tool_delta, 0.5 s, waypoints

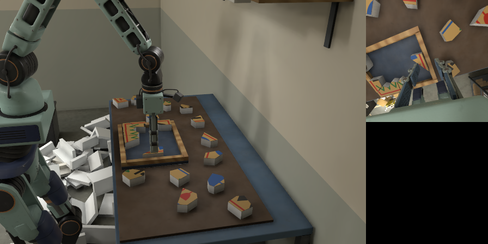R -89 580 1031, 0 100 1, 12 1 -99, 50. Base. Camera 683, 1 44 90, 100 -1 0

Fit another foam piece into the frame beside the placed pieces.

R439587525499500539519
